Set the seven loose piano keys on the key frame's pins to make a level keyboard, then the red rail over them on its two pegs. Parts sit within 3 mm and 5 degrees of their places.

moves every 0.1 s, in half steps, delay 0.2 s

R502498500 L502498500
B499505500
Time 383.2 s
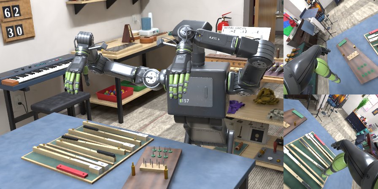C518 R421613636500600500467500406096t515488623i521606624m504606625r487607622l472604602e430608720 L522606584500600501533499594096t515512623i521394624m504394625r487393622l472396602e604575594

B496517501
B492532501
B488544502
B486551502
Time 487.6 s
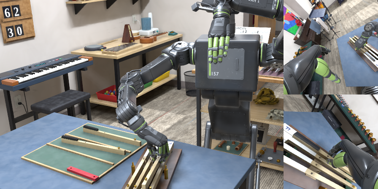C518 R502666563502600497597498477007t515535625i520557627m504557625r490540566l478539559e478612640 L557573581501600501532499595096t515512623i521394624m504394625r487393622l472396602e639542592

hold
R502502502
R502506502498500502500
R502506504494500504500
R502500504490500503500
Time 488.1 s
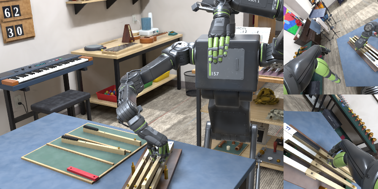C518 R502666563501600497597498477007t515535625i520557627m504557625r490540566l478539559e478612640 L557573581501600501532499595096t515512623i521394624m504394625r487393622l472396602e639542592

R502498504
hold
hold
hold
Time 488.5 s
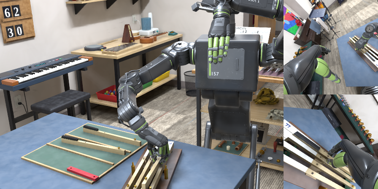C518 R502667563499600492597499477007t515535625i520558627m504557625r490540566l478539559e476613643 L557573581501600501532499595096t515512623i521394624m504394625r487393622l472396602e639542592

hold
Rt499502499i500494498m500500501
Rt500501500i500498500m500500501
Rt500499500i500501500m500501500
Rt500498500i499503500m500502499
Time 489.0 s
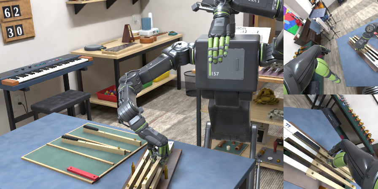C518 R502667563499600492597499477009t515534625i520558627m504558626r490540566l478539559e476613643 L557573581501600501532499595096t515512623i521394624m504394625r487393622l472396602e639542592

Rt500496500i499505500m500505499
Rt500493499i501512499m501508499
Rt500496499i503506499m501505500
Ri503502498m502502500
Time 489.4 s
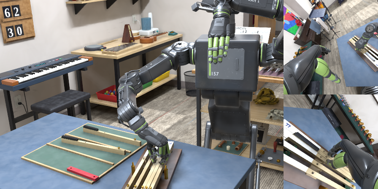C518 R501667563499600492597499477018t515530625i520564627m504563625r490540566l478539559e476613643 L557573581501600501532499595096t515512623i521394624m504394625r487393622l472396602e639542592

R502494500t500499500i502499499m501502500
R502484502i501500500
R504472502m500501500
R504464502
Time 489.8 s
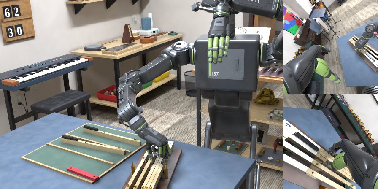C518 R501667563499600492597499477024t515527624i523566625m506566625r490540566l478539559e476613643 L557573581501600501532499595096t515512623i521394624m504394625r487393622l472396602e639542592

R502464502
R502476502
hold
R502496500
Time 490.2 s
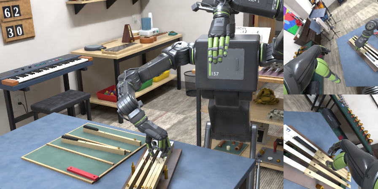C518 R501660563499600492597499477025t515527624i523567626m506567625r490540566l478539559e475611643 L557573581501600501532499595096t515512623i521394624m504394625r487393622l472396602e639542592

hold
hold
R504498502
hold
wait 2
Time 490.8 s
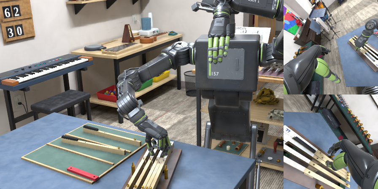C518 R501659563499600492597499477025t515527624i523567626m506567625r490540566l478539559e475610643 L557573581501600501532499595096t515512623i521394624m504394625r487393622l472396602e639542592

B500500501
R500498502 B499499502
R498498502 B498498503
R498496504500502500500 B498497505
R498496504500504500500 B498496507
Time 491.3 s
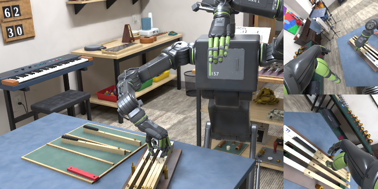C518 R502660563499600492597499477025t515527624i523567626m506567625r490540566l478539559e475610643 L557573581501600501532499595096t515512623i521394624m504394625r487393622l472396602e639542593

R496498504500504500500 B497495508
R494498504500504500500 B496495509
R494496504498504500500 B496494510
R496496504498504500500 B496493512
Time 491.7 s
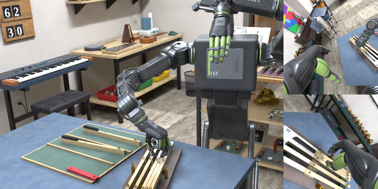C518 R501660563500600493597499477025t515527624i523567626m506567625r490540566l478539559e474610643 L558573582501600501530499595096t515512623i521394624m504394625r487393622l472396602e640542595

R494498504500504500500 B495492513
R490498503500506500500 B495492514
R490498505500508502500 B494491515
R490498505500506502500 B494490517
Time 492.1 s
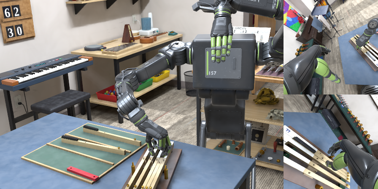C518 R502660563500600492597498477025t515527624i523567626m506567625r490540566l478539559e472610643 L559573583500600501526499597096t515512623i521394624m504394625r487393622l472396602e641542599

R490498505500506500500 B494490518
R488496505500508500500 B493490518
R488498505500508500500 B492489519
R488496505500508500500 B492488521
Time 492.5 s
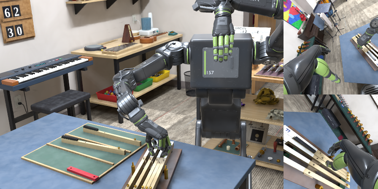C518 R502660563499600492597499477025t515527624i523567626m506567625r490540566l478539559e469610643 L562573586500600501521499598096t515512623i521394624m504394625r487393622l472396602e642542607

R485496507500508500500e491492509 B492487522
R483498507500508500500 B492487522
R484498505500510500500 B492487522
R486498505500510500500 B492487523
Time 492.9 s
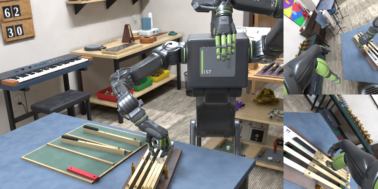C518 R502659563499600492597499477025t515527624i523567626m506567625r490540566l478539559e466610642 L564573589500600501515499599096t515512623i521394624m504394625r487393622l472396602e642542614

R486496505500510500500 B491486524
R483498507500508500500 B491486524
R481498509500510500500 B491486524
R481498507500510500500 B491485524
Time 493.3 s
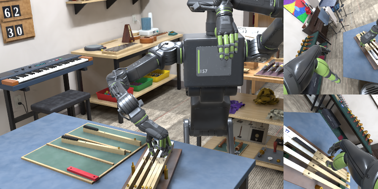C518 R502660563500600492597499477025t515527624i523567626m506567625r490540566l478539559e462609642 L566573592500600501508499600096t515512623i521394624m504394625r487393622l472396602e643542623

R484496505500510502500 B491485525
R484496505500510502500 B491486525
R483498507498510500500 B491486525
R483498507498510500500 B491486524
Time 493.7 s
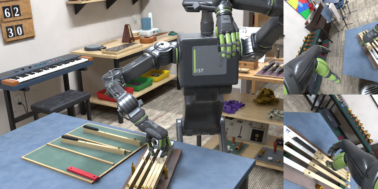C518 R502660563499600492597499477025t515527624i523567626m506567625r490540566l478539559e457609640 L567573597500600501500499600096t515512623i521394624m504394625r487393622l472396602e642542634

R483498507500510500500 B491486524
R483498507500508500500 B491486524
R483498507500508500500 B491486524
R483496507500510500500 B491486524
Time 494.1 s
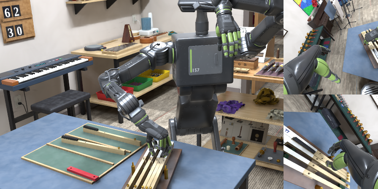C518 R502660563499600492597499477025t515527624i523567626m506567625r490540566l478539559e453609639 L569573601500600501493499600096t515512623i521394624m504394625r487393622l472396602e641542642

R483496507500510500500 B492486523
R486496505500508500500 B492487522
R486498505500508500500 B492488521
R486498505500508500500 B492488521
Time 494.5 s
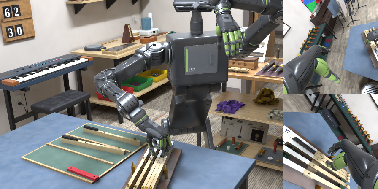C518 R502660563500600492597499477025t515527624i523567626m506567625r490540566l478539559e449608638 L570573605500600501486499599096t515512623i521394624m504394625r487393622l472396602e639542651

R487496507500508500500 B493488520
R487498507500508500500 B493489519
R486498505500508502500 B493489518
R490498505500506502500 B494490517
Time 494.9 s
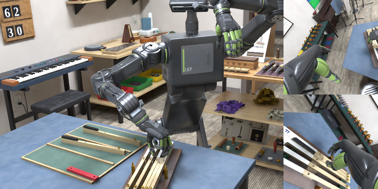C518 R502659563500600492597498478025t515527624i523567626m506567625r490540566l478539559e445608636 L571573608500600501480499598096t515512623i521394624m504394625r487393622l472396602e637542659

R490496505500506500500 B494491516
R490498503500506500500 B494492515
R492496505498506500500 B495492514
R492496505 B496493512
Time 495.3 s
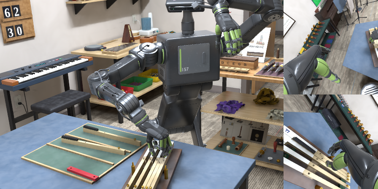C518 R502660563499600492597499477025t515527624i523567626m506567625r490540566l478539559e442607634 L572573611500600501474499597096t515512623i521394624m504394625r487393622l472396602e634542666

R492498503500504500500 B496493511
R494498504 B496494510
R496498504500504500500 B497495508
R498496504500504500500 B497496507
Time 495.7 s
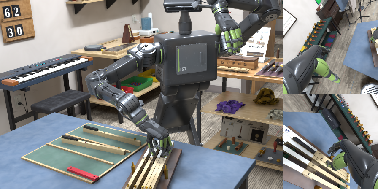C518 R502660563499600492597499478025t515527624i523567626m506567625r490540566l478539559e440607633 L572573613500600501471499596096t515512623i521394624m504394625r487393622l472396602e633542669

R498496504 B498497506
B498498504
B499498502
R500498504500502500500
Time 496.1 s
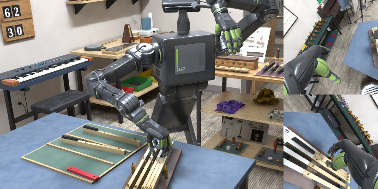C518 R503659563499600492598499478025t515527624i523567626m506567625r490540566l478539559e439607632 L572573614500600501469499595096t515512623i521394624m504394625r487393622l472396602e632542673

hold
R500498502
hold
hold
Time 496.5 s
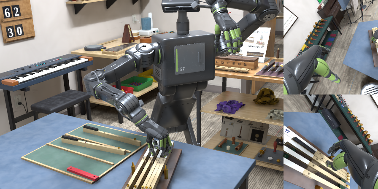C518 R502660563500600492597499477025t515527624i523567626m506567625r490540566l478539559e438607632 L572573614500600501469499595096t515512623i521394624m504394625r487393622l472396602e631542673

R489488513500494500500
R472480526500486500500
R455484543500478500500
R440492556502472500500
R427496565502466500500
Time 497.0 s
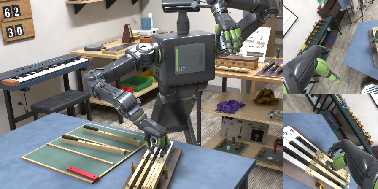C518 R499658565500600492598499482025t515527624i523567626m506567625r490540566l478539560e436606634 L572573614500600501469499595096t515512623i521394624m504394625r487393622l472396602e631542673

R420498570504462500500
R418498572504460500500
R420498572504460500500
R418498572502460502500
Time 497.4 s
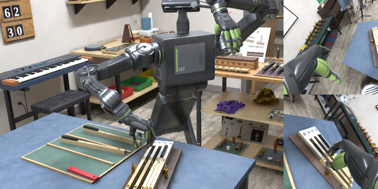C518 R484657578501600494600499506025t515527624i523567626m506567625r490540566l478539560e427603643 L572573614500600501469499595096t515512623i521394624m504394625r487393622l472396602e631542673

R418498574502460502500
R418504574504460502500
R418508572504460502500
R418512570504462502500
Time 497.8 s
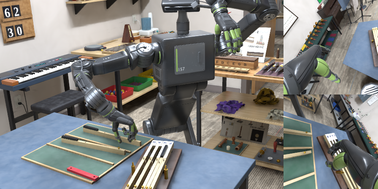C518 R464657596502600495592500539025t515527624i523567626m506567625r490540566l478539559e419596655 L572573614500600501469499595096t515512623i521394624m504394625r487393622l472396602e632542673

R418514572504462502500
R420516572504460502500
R420516572502460502500
R427514567502464502500
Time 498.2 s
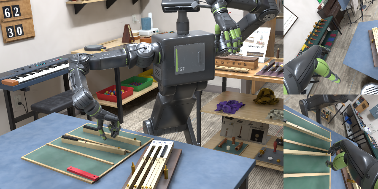C518 R446660611502600498577500563025t515527624i523567626m506567625r490540566l478539559e416590663 L572573614500600501469499595096t515512623i521394624m504394625r487393622l472396602e632542673

R433512559502468504500
R444510552502472502500e494486524
R452508545502476502500
R461506535500482502500
